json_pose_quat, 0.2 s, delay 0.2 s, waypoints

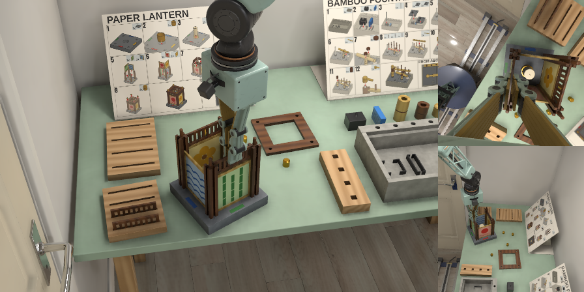R 608 -337 199, 1 0 -100, 42 -91 0, 4. Base. Camera 774 563 1019, -11 -74 -66, -99 16 -1
{"arm": {"position": [0.608, -0.337, 0.199], "rotation": [0.001, -0.976, -0.217, -0.003], "gripper": 0.004}, "base": [0.000, 0.000, 0.000]}

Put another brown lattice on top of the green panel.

{"arm": {"position": [0.608, -0.337, 0.193], "rotation": [-0.001, -0.976, -0.217, -0.001], "gripper": 0.000}}
